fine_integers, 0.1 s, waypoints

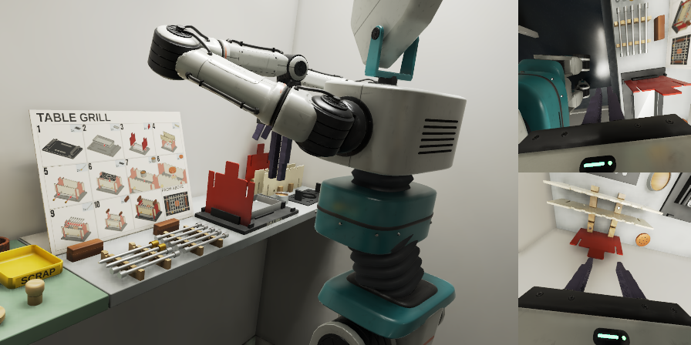R 697 -255 202, 35 11 -93, -28 96 1, 57. L 260 112 183, 0 0 -100, 98 20 0, 13. Base. Camera -397 847 397, 68 -70 -21, -69 -71 12
69715,-25516,20184,-3858,27429,835,5667,26028,11178,18306,19845,24353,96,1337,0,0,0

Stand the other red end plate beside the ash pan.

70871,-27327,19889,-2888,27417,605,5667,25960,11167,18251,19893,24193,21,1337,19,8,11
